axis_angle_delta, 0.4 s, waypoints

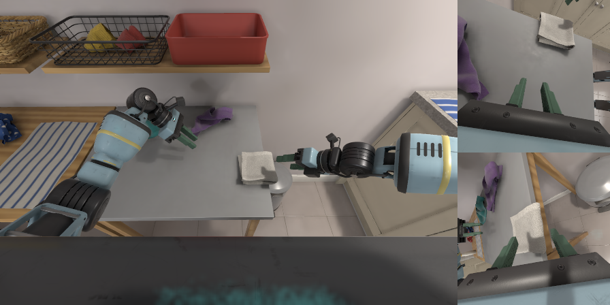R 480 -203 73, 44 57 -69, 2 -78 -63, 67. L 563 131 92, -6 -62 -78, -100 -1 9, 31. Base. Head 0 52. Camera 131 0 580, 62 0 -79, 0 -100 0

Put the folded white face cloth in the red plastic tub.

right position: 0.1 0.3 -4.2; rotation: 1.00 0.03 -0.01 18.3; gripper: 7.4
left position: 0.0 0.0 0.0
base: 0.0 0.0 0.0
head: 0.0 -0.1
